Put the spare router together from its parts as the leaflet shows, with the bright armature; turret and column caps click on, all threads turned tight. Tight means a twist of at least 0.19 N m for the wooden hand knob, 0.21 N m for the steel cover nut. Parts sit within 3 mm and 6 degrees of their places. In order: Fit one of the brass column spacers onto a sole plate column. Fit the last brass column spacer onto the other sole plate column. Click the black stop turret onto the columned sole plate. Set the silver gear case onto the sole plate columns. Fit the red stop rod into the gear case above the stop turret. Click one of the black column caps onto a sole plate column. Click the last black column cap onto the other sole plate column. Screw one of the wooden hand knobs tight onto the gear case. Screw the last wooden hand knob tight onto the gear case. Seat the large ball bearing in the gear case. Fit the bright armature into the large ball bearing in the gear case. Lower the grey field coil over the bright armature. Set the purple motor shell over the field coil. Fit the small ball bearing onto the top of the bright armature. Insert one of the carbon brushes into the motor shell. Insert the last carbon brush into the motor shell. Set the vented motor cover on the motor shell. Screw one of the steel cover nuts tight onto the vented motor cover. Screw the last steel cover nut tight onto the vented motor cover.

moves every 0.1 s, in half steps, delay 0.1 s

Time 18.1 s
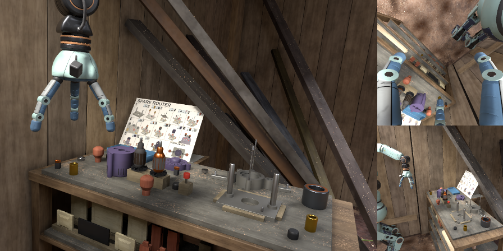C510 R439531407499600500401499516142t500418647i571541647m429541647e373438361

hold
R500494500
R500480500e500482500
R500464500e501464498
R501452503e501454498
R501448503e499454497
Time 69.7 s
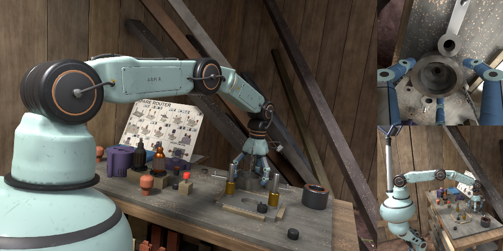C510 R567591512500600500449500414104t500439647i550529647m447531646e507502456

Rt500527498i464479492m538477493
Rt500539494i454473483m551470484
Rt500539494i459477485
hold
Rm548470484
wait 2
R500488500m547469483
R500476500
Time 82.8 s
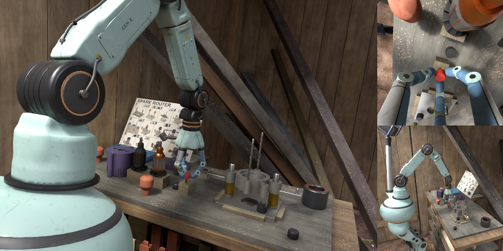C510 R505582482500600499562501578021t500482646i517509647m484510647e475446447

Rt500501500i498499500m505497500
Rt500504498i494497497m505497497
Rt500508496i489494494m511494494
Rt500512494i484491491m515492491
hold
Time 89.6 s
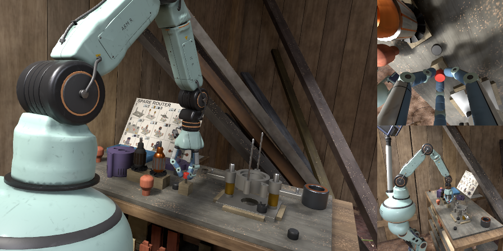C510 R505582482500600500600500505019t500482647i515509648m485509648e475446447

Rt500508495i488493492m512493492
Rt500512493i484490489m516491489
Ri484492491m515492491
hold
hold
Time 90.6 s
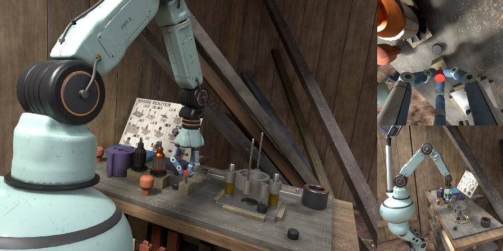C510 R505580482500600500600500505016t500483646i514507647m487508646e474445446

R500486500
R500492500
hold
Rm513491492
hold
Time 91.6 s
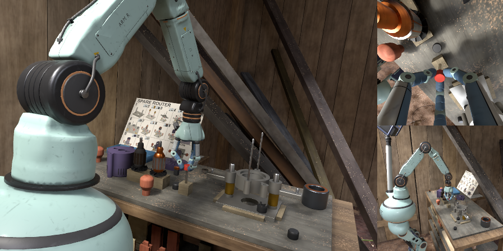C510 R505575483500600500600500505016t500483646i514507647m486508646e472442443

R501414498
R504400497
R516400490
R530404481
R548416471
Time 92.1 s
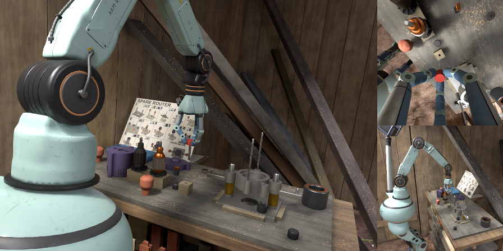C510 R506551482500600500600500505016t500483646i514507647m486508646e464432431

R562426462
R572440456498500499500
R578448452
R583458452
R583462450
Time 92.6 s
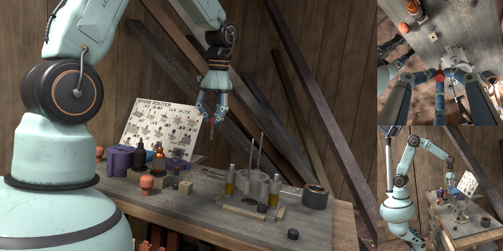C510 R526531470500600500600500505016t500483646i514507647m486508646e466429422

R584464449
R585464447
R585474447
R584484449
R576506456499498497500
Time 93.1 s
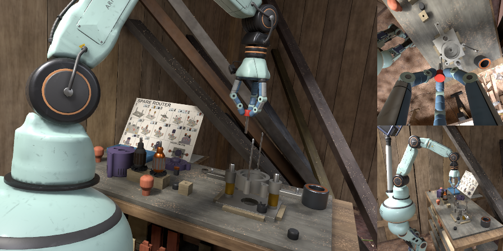C510 R547523458500600500600500505016t500483646i514507647m486508646e475431420

R564528463
R542554474
R522576487
R509592496
R502598501
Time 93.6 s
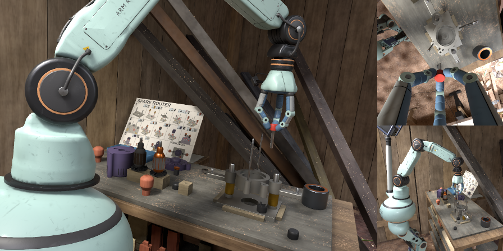C510 R561533449500600500600500506016t500483646i514508647m486508646e486437420

R499586502
R500568500
R498548499
R500530500
R500514500
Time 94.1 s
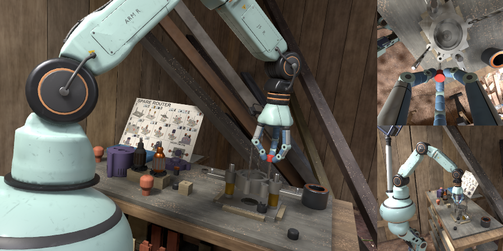C510 R562554449501600500600499506016t500483646i514508647m486508646e493443424

hold
hold
R500500500
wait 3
R498500504
R496502507
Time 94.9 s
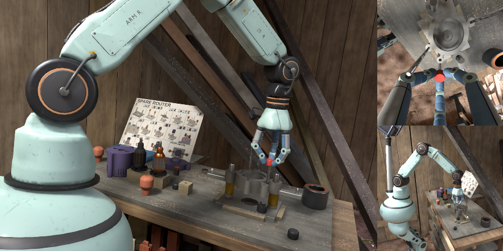C510 R562556450501600500600499506016t500483646i514508647m486508646e494444424

R497502510501500503500
R497502510
R499504506
R499506502
R500508500
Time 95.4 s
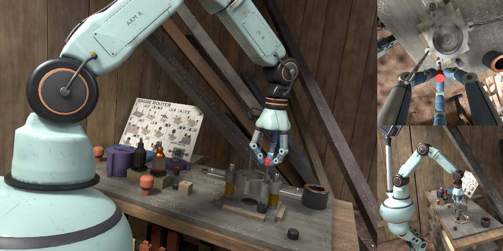C510 R561557451500600500600500506016t500483646i514508647m486508646e494445425

R500508500
R500508500i484493491m513491493
R500508500
R498510499
R498510499
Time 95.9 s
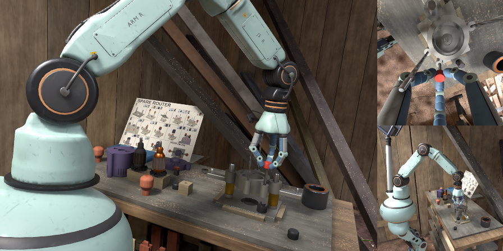C510 R561559452500600500600500506016t500483646i514508647m486508646e495445426

R500506500
hold
hold
hold
R500504500
R500508500
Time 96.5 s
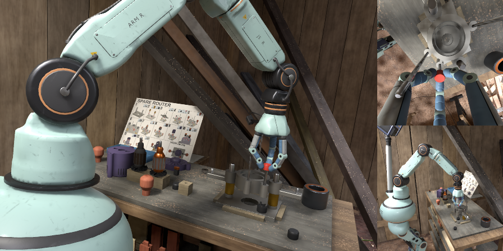C510 R561560451500600500600500506016t500483646i513508647m486508646e496446426

R500520500
R500532500
R500538500
R500536500
R500528500
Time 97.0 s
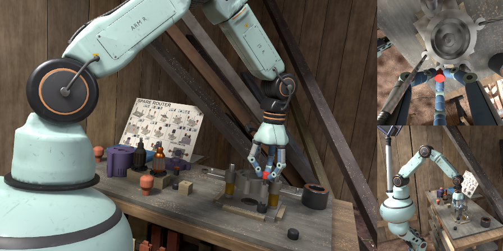C510 R561567451499600500600501506016t500483646i513508646m486508646e498449427

R500518500
hold
R500502500
R500500500
hold
Rt500509496i489494494m511493494
Rt500503499i496498498m504498498
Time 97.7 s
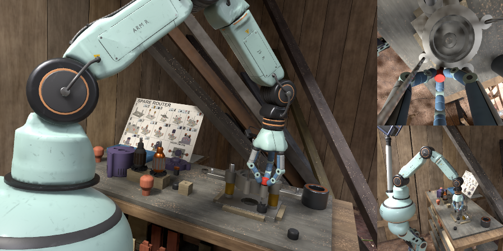C510 R561571451500600500600500506016t500483646i514508647m486508646e500451428

Rt500499500i501501500m499500500
Rt500497500i502502500m497501500
Rt500496500i503502500m497502500
hold
Rt500499500i503501500m498501500
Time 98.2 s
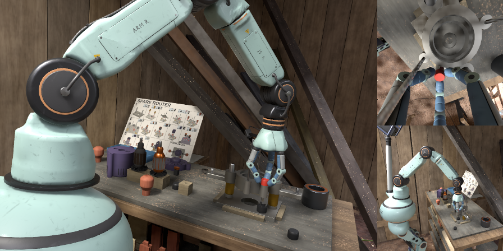C510 R561571451500600500600500506024t500479646i517510647m482510647e500451428

Rt500499500m499501500
Rm499501500
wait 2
R500490500
R500474500
R500452500
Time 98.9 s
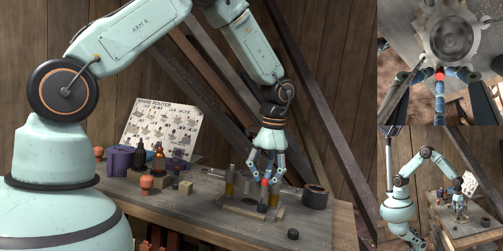C510 R561568451500600500600500506027t500478646i519511647m481511647e499449427

R500434500
R500422500
R500420500
R501424498
R503434495
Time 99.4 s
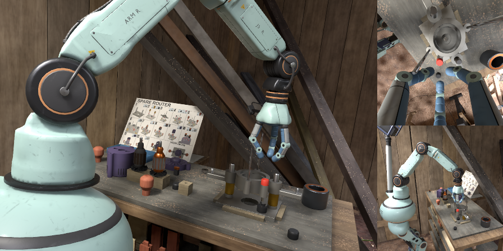C510 R561550451500600500600500506027t500478646i519511647m481511647e493443424

R509462482500496500500
R520492465500494500500t500494500i505503500m495503500
R531520448499494502500
R537542436499492502500
R538558430500490500500
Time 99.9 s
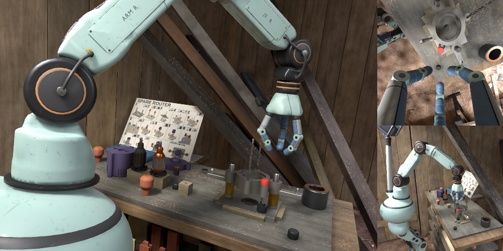C510 R566546443499600500599501510037t500473646i523513647m477513647e493441420

R537568431498490499500i501501500
R532578442498490499500
R526586453500490500500
R517596466501490498500
R511598479499490497500
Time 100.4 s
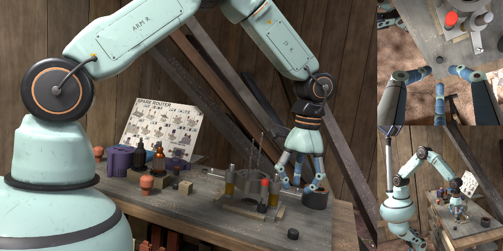C510 R575567427499600500598501519039t500472646i524514647m476514647e506451416

R505590491498490499500
R501576498498492499500
R500556500
R500534500501498498500
R500516500
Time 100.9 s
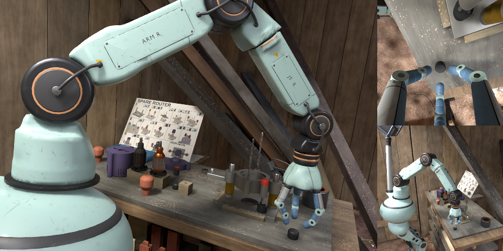C510 R576587425499600499597501526039t500472646i524514647m476514647e515462417

hold
hold
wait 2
R500504500
R500512500
R500522500
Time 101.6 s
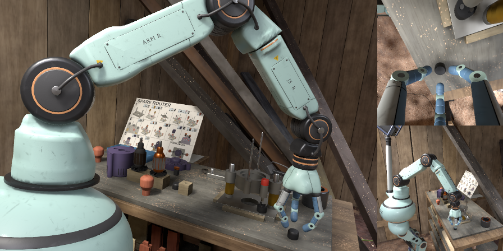C510 R576589425500600500596500526039t500472646i524514647m476514647e516464417

R500530500
R500526500
R500516500
R500508500
hold
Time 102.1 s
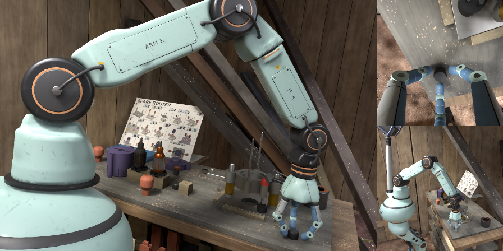C510 R576595425500600500596500526039t500472646i524514647m476514647e518467418

hold
Rt500506500i494497500m506497500
Rt500512500i489494500m511494500
Rt500512500i489493500m511494500
Rt500504500i497498499m503498499
Rt500504497i493496495m507496495
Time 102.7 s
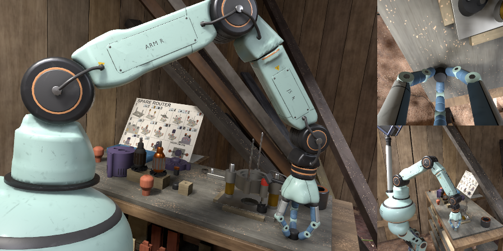C510 R576595425500600500596500526023t500481647i517510648m483510648e518468418

Rt500509494i487492491m513492491
Rt500512493i484490490m516490490
Ri485491492m515491492
hold
Rt500511495
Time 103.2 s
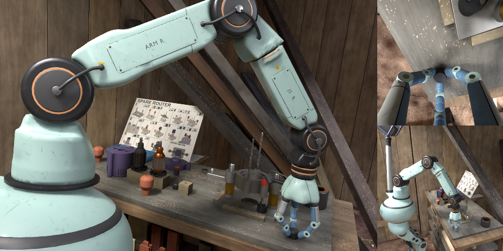C510 R576595425500600500596500526021t500481646i516509646m484509646e518468418

hold
R500498500
R500490500
R499476502
R498454508
R497436519
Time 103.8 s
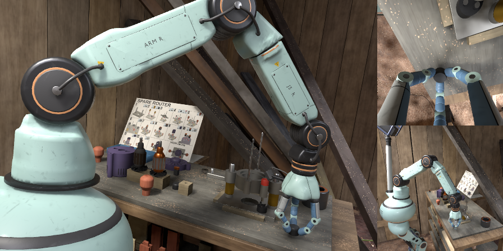C510 R576589426500600500596500526021t500481646i516509646m484509646e516464418

R495424536
R493418553
R493420566
R493428571
R492432577
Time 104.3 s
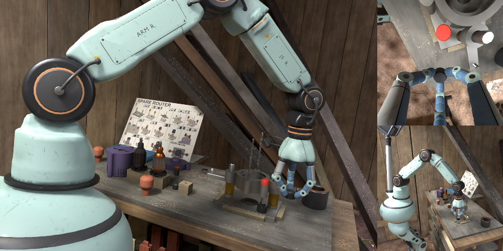C510 R574569440500600500596500526021t500481646i516509646m484509646e506454422

R492436581
R491450574
R493464566
R496488547
R498512530
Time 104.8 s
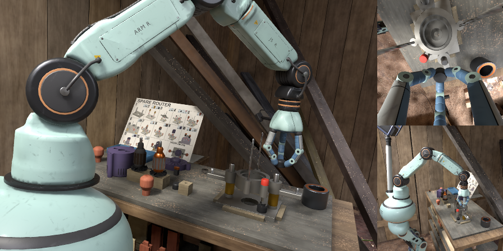C510 R572557458500600499596500527021t500481646i516509646m484509646e502452428

R500524513
R500524504
R500516500
hold
hold
